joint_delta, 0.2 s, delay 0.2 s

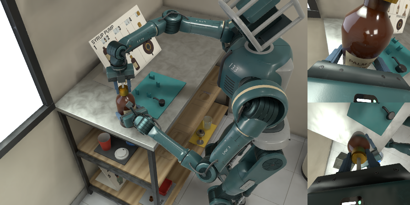R joints 101 8 -97 59 -77 91 128, 562 -38 204, 0 0 -100, -98 -21 0, 41. L joints 29 13 -35 89 -122 43 -32, 562 -38 78, 51 -79 -35, -84 -54 0, 85. Torso joints 420. Base. Camera 311 1024 1140, 8 -72 -69, -100 -5 -7

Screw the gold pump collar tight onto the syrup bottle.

R502500497503503498572491 L503502498498510501493490 B500500500
